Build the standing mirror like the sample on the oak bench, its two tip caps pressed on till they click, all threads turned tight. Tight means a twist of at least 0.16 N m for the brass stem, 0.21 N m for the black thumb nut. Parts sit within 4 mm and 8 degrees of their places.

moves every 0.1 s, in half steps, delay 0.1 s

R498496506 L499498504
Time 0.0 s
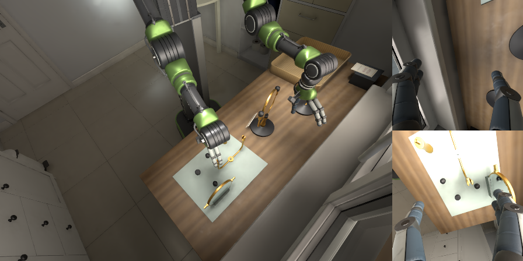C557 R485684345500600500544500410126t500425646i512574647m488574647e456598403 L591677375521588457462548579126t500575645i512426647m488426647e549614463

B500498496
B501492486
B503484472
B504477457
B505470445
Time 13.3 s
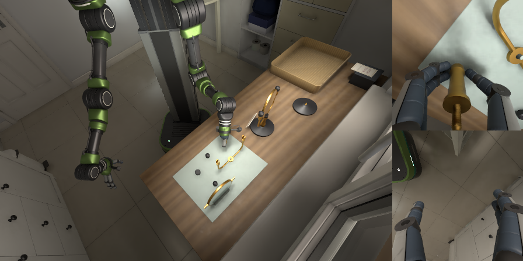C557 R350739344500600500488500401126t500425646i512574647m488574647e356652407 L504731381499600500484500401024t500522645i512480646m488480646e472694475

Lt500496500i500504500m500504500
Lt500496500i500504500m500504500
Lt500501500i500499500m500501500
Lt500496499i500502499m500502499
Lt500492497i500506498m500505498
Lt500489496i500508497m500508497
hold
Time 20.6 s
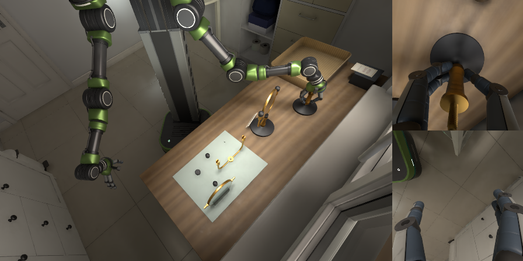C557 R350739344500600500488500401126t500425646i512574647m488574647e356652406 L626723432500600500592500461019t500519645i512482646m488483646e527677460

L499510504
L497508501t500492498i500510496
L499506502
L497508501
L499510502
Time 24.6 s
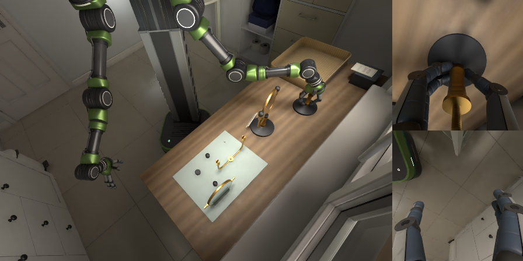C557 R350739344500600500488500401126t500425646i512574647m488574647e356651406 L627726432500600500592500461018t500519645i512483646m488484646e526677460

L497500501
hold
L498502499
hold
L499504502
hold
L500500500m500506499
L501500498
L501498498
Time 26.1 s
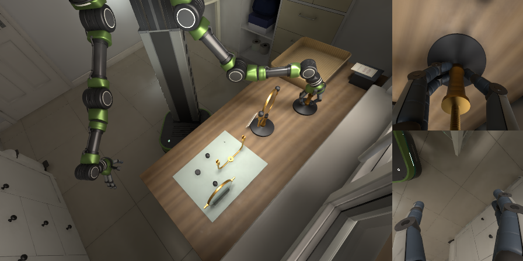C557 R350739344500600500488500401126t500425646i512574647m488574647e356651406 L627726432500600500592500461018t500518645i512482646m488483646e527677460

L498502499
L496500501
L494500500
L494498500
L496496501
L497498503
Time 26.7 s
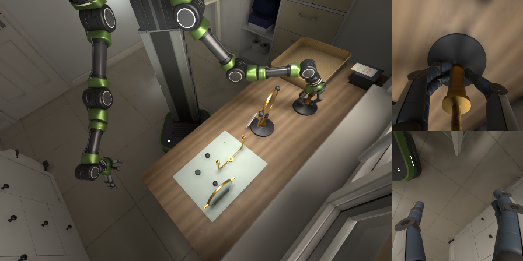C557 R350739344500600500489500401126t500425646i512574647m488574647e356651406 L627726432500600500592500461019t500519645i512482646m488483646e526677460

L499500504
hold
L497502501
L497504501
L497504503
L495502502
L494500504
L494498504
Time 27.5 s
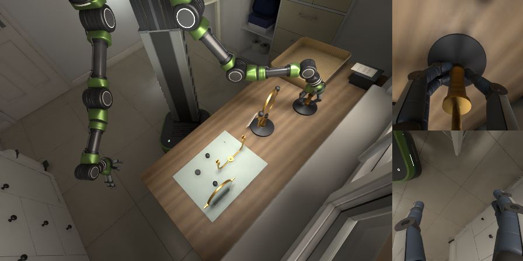C557 R350739344500600500488500401126t500425646i512574647m488574647e356651406 L627726432500600500592499461019t500519645i512483646m488484646e526677460

L497500503
L499502504
L499504504
hold
L499506504
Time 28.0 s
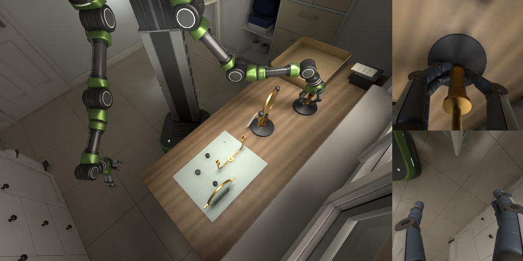C557 R350739344500600500488500401126t500425646i512574647m488574647e356652406 L627726432500600500592499461018t500519645i512483646m488484646e526677460

L499504504
L500502506
L499502504
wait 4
L499500504
L502498505
hold
hold
L501496503
hold
L501498503
L499500502
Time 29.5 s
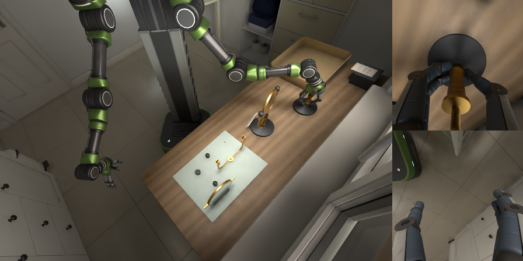C557 R350739344500600500488500401126t500425646i512574647m488574647e356652407 L627726432500600500592500461018t500518645i512482646m488483646e527677460

L499502502
hold
L503502503
L504500501
L503498499
L499498502i500508498m500508497
L499500504
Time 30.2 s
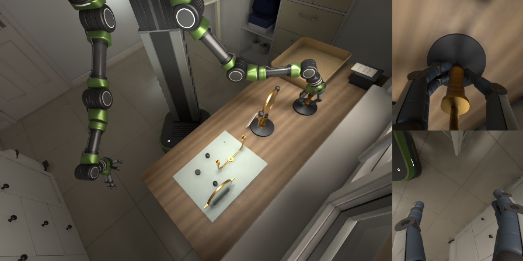C557 R350739344500600500489500401126t500425646i512574647m488574647e356652406 L627726432500600500592500461018t500518645i512482646m488482647e527677460

hold
L499502504
hold
L499502502
L499500497
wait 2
L496496499
L497498497
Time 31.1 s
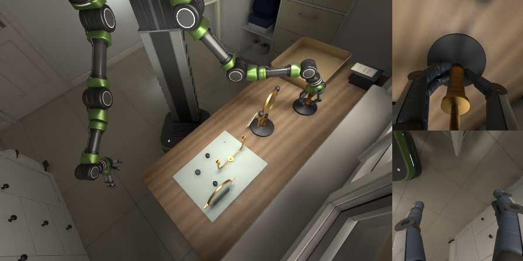C557 R350739344500600500489500401126t500425646i512574647m488574647e356651406 L627726432500600500592500461018t500518645i512482646m488483646e527677460

L496496494
L494494498
L495496502
L497500503
L497502503
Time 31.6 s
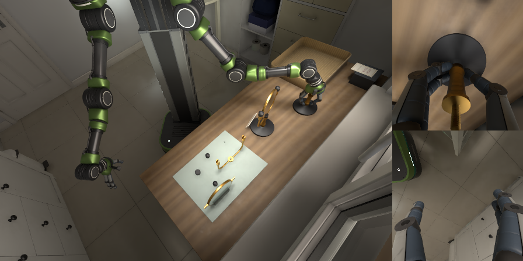C557 R350739344500600500488500401126t500425646i512574647m488574647e356651406 L627726432500600500592500461018t500518645i512482646m488483646e526677460

L497504501
L496506501
L494504498
hold
L492500497
L493500502
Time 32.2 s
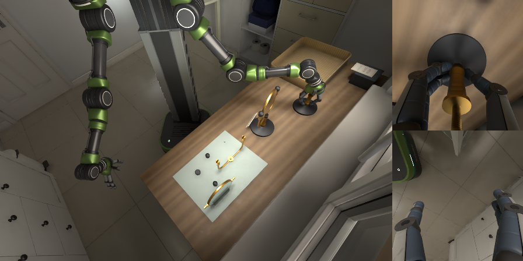C557 R350739344500600500489500401126t500425646i512574647m488574647e356651406 L627726432501600500592499461018t500519645i512483646m488483646e526677460

L497502503
hold
L497504503
hold
L495504502
L493502502
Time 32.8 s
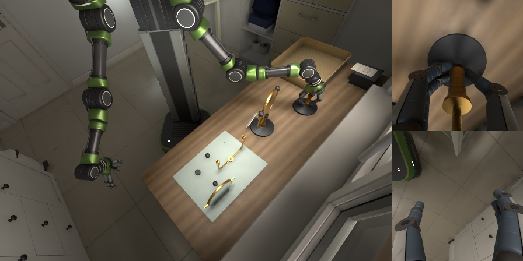C557 R350739344500600500488500401126t500425646i512574647m488574647e356651406 L627726432501600500592499461018t500519645i512483646m488484646e526677460

L495500502
L497502503t500490496m500506498
hold
L497504503
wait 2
L496500505
L496502505
L499502504
L499504504
hold
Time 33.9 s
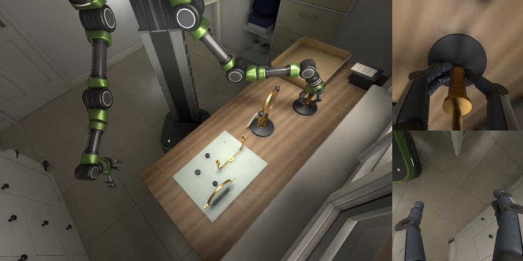C557 R350739344500600500488500401126t500425646i512574647m488574647e356652406 L627726433500600500592500461018t500519645i512483646m488484646e526677460

hold
L498500506
hold
hold
L497502503
L497504503
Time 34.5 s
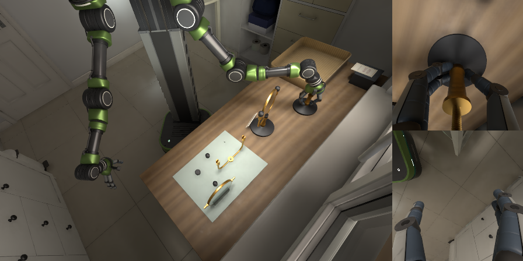C557 R350739344500600500488500401126t500425646i512574647m488574647e356652407 L627726433500600500592499461018t500519645i512483646m488484646e526677460

hold
L499504504
L500502506
L498500506
L499502504
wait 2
L499504504
L501502504
L501500504
hold
L499502504
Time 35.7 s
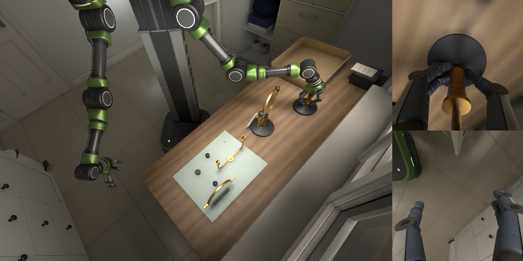C557 R350739344500600500488500401126t500425646i512574647m488574647e356652406 L627726432500600500592500461018t500519644i512483646m488483646e527677460

L499502502
hold
L499504502
L501502504
L501500503
hold
L500500500
hold
L500502500
L499502502
L500500500
L503498499
hold
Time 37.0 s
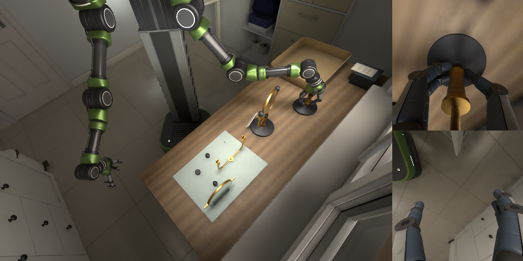C557 R350739344500600500489500401126t500425646i512574647m488574647e356651406 L627726432500600500592500461018t500518644i512482646m488483646e527677460

L503496499
L499496497t500492498i500509497m500508498
L498496499
L498498499
L498500499
L498502499
hold
L499502497
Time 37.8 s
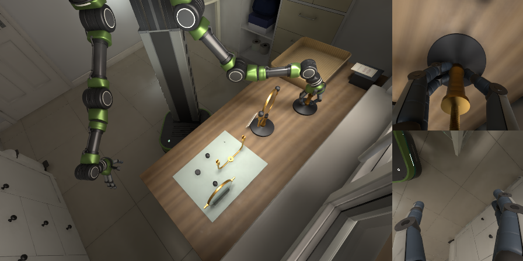C557 R350739344500600500488500401126t500425646i512574647m488574647e356651406 L627726432500600500592500461018t500518645i512482646m488483646e527677460

L499500496
L497498497
L496498499
L496500501
L497502501
hold
L497504501
L494502498
L496500499
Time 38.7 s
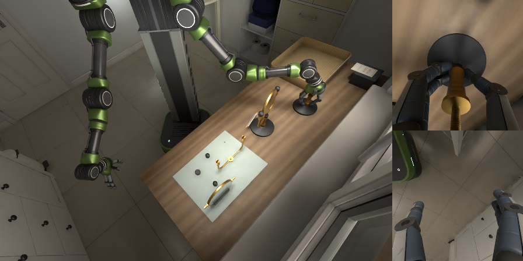C557 R350739344500600500488500401126t500425646i512574647m488574647e356651406 L627726432500600500592500461018t500518645i512482646m488483646e527677460

L497500501
L497502501
L497504501
hold
L497504501
L495502502
L493500502
L494500500
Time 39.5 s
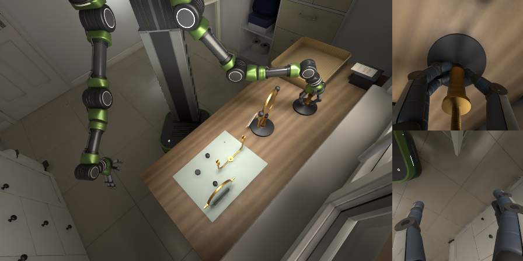C557 R350739344500600500488500401126t500425646i512574647m488574647e356651406 L627726432500600500592499461018t500519645i512483646m488483646e526677460

L497498501
hold
L499498504
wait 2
L497498501500508500500
L497498501500520500500
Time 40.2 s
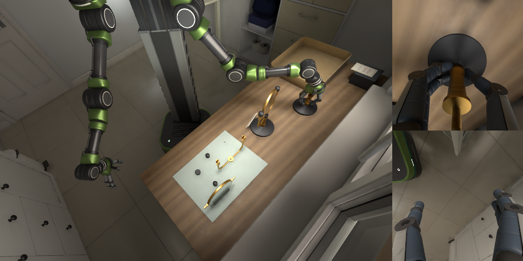C557 R350739344500600500488500401126t500425646i512574647m488574647e356652406 L627726432500600500592500460018t500519645i512483646m488484646e526677460

L497498503500556500500
L497498503500590500500
L497498503500616500500
L497498503500626500500i500506498m500505498
L497498503498628499500
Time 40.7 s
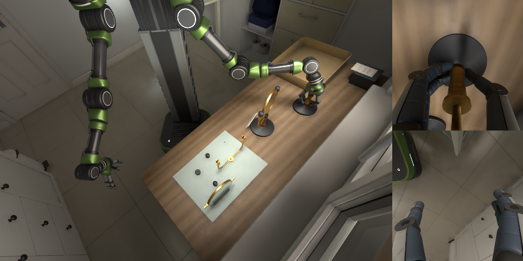C557 R350739344500600500488500401126t500425646i512574647m488574647e356652406 L626726432500600501551501414019t500519645i512483646m488484646e532673462

L497498503497628501500
L496498505497628501500t500492497i500505498m500504499
L496498505497622501500t500494498i500504499m500503499
L497498503497594501500t500498500i500501500m500501500
Lt500501500i500499500m500499500
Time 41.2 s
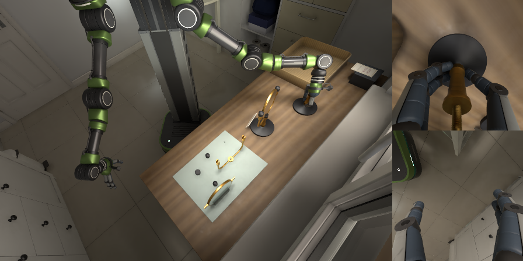C557 R350739344500600500488500401126t500425646i512574647m488574647e356651406 L626726433500600500464500407020t500520645i512483646m488484646e548658462

L497498501502482501500t500502500i500498500m500498500
L499496502502424501500t500503500i500497500m500496500
L499496502502384501500t500503500i500497500
L499494502500372500500i500497500
L499496502499368497500
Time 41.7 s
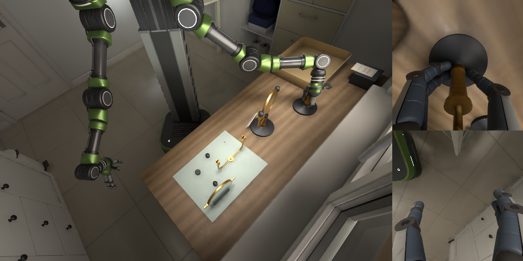C557 R350739344500600500489500401126t500425646i512574647m488574647e356652406 L626726433499600501512501401028t500524646i512479646m488480646e539667463

L500498500499368497500t500499500m500499500
L500498500499368497500t500499500m500498500
L500498500499374497500t500497500i500502500m500501500
L498498499499406497500t500496499m500503500
L499498502499442497500t500497500m500502500
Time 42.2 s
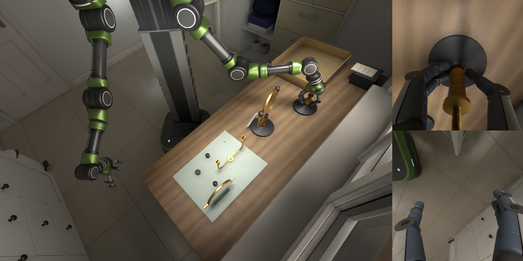C557 R350739344500600500488500401126t500425646i512574647m488574647e356651406 L627726433500600500586500450025t500522645i512479646m488480646e527677461

L499498502500480500500t500498500
L497498501500510500500t500493498i500505499m500504499
L497498501502552501500t500490496i500507498m500507498
L497498501500590500500t500495498i500503499m500504499
L497498503500616500500t500494498i500504499m500505499
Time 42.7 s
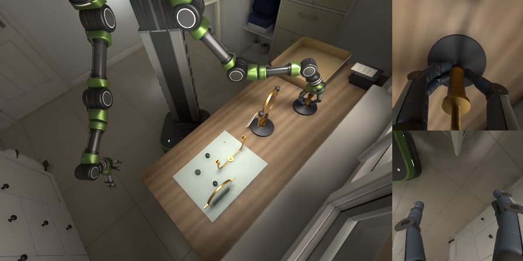C557 R350739344500600500488500401126t500425646i512574647m488574647e356652406 L627726433500600501573501431020t500519645i512482646m488482646e529676461

L495498502497626501500t500492498i500504499m500506499
L495496502497628501500t500490497i500505499m500506498
L496498501497628501500t500488496i500506499m500507498
L495498502497630501500t500487495i500506498m500507497
L495496502497624501500t500490497i500505498m500506498
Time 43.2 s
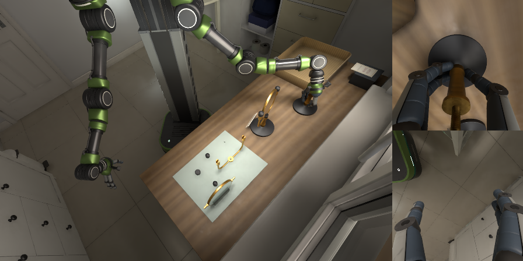C557 R350739344500600500488500401126t500425646i512574647m488574647e356652406 L627726432500600501497501400019t500519645i512483646m488483646e542665462

L495496502497594501500t500497499i500502499m500502499
Lt500501500i500499500m500499500
L497496503500482500500t500503500i500498500m500498500
L497498503500424500500t500503500i500496500m500497500
L497498503500386500500t500502500i500497500
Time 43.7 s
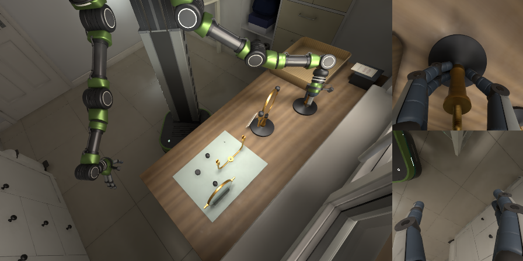C557 R350739344500600500489500401126t500425646i512574647m488574647e356652406 L627726433500600501474501403024t500523645i512481646m488481646e546660462

L497498501498372499500
L500496500498368499500
L500498500498368499500
L499498502500368500500m500499500
L499498502501374498500t500498501i500501501m500501501
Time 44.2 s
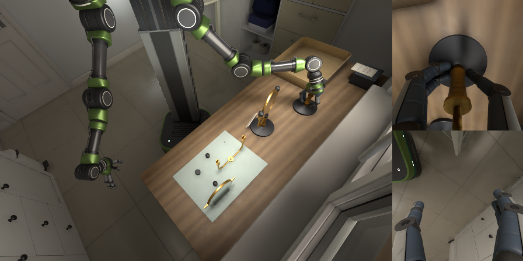C557 R350739344500600500489500401126t500425646i512574647m488574647e356651406 L627726433499600501572501431027t500523645i512479646m488479646e531674462

L500496500499406497500t500497499i500501500m500502500
L500496500499444497500t500492498i500505499m500506499
L497498501498480499500t500488496i500510497m500510497
L497498501500508500500t500489496
L497498501500550500500t500492498i500506499
